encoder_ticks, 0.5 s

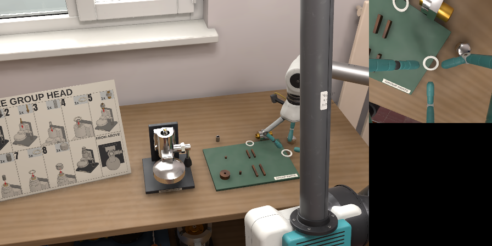R joints 131 57 -106 108 -77 90 -36, 538 -221 22, 0 0 -100, -8 -100 0, 45, tips 0 -29 168, 25 15 168, -25 14 167. Torso joints 139. Base. Camera -351 365 928, 76 -20 -61, -27 -96 -2
3537,2697,844,3277,1172,3075,1638,45,0,-29,168,25,15,168,-25,14,167,139,0,0,2048

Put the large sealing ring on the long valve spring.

3509,2696,823,3280,1146,3037,1638,45,0,-29,168,25,15,168,-25,14,167,141,0,0,2048
